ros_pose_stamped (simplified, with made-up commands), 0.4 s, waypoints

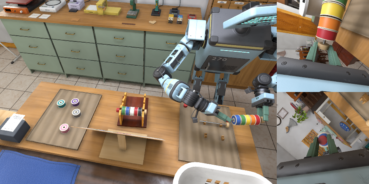R 625 -79 205, 27 92 -29, -57 -9 -82, 24. L 594 96 206, 91 -3 -40, -41 -7 -91, 30. Base. Camera 1208 -423 955, -67 -12 -73, -17 99 0
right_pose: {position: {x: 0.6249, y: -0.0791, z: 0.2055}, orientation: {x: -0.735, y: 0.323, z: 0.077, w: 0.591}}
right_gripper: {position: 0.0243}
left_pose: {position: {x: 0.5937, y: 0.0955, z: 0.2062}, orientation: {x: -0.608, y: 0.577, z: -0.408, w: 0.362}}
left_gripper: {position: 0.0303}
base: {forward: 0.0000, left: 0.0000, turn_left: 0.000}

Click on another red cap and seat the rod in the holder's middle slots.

right_pose: {position: {x: 0.6236, y: -0.0770, z: 0.2056}, orientation: {x: -0.736, y: 0.322, z: 0.078, w: 0.591}}
right_gripper: {position: 0.0000}
left_pose: {position: {x: 0.5948, y: 0.0831, z: 0.2067}, orientation: {x: -0.609, y: 0.574, z: -0.409, w: 0.363}}
left_gripper: {position: 0.0001}
base: {forward: 0.0000, left: 0.0001, turn_left: 0.000}
